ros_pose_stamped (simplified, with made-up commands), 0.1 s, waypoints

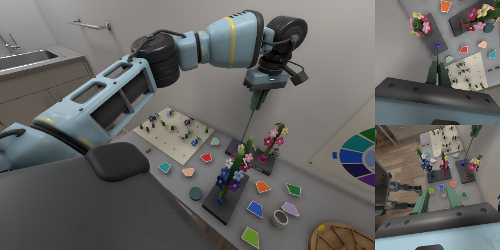R 463 -91 329, -8 67 -73, 99 12 0, 42. L 624 174 247, 0 0 -100, -83 56 0, 4. Base. Head 44 42. Camera 177 58 523, 53 52 -67, 70 -71 0
right_pose: {position: {x: 0.4627, y: -0.0906, z: 0.3289}, orientation: {x: -0.618, y: -0.697, z: -0.240, w: 0.274}}
right_gripper: {position: 0.0418}
left_pose: {position: {x: 0.6242, y: 0.1737, z: 0.2468}, orientation: {x: -0.470, y: 0.883, z: -0.001, w: 0.002}}
left_gripper: {position: 0.0041}
base: {forward: 0.0000, left: 0.0000, turn_left: 0.000}
head: {pan: 0.774, tilt: 0.736}

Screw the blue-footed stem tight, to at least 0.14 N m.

right_pose: {position: {x: 0.4623, y: -0.0899, z: 0.3285}, orientation: {x: -0.619, y: -0.695, z: -0.238, w: 0.277}}
left_pose: {position: {x: 0.6247, y: 0.1733, z: 0.2468}, orientation: {x: -0.223, y: 0.975, z: 0.000, w: 0.002}}
left_gripper: {position: 0.0003}
base: {forward: -0.0001, left: 0.0002, turn_left: 0.001}
head: {pan: 0.770, tilt: 0.735}
